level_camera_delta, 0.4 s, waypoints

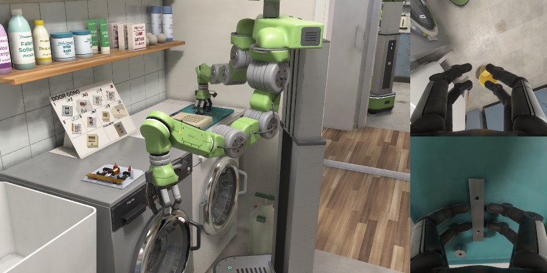R -10 721 2415, 0 100 0, -49 0 -87, 28, tips 18 -22 130, 18 22 131, -18 22 131, -18 -22 130. L -118 623 1093, 5 100 -6, 63 -8 -77, 24, tips 18 20 147, 18 -20 147, -18 -20 146, -18 20 146. Base. Camera 1573, 0 34 94, 100 0 0

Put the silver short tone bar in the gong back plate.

R500500500500500500488t500507500i500495500m500495500r500505500 L500500500500500500499t500500500i500500500m500500500r500500500 B500500500
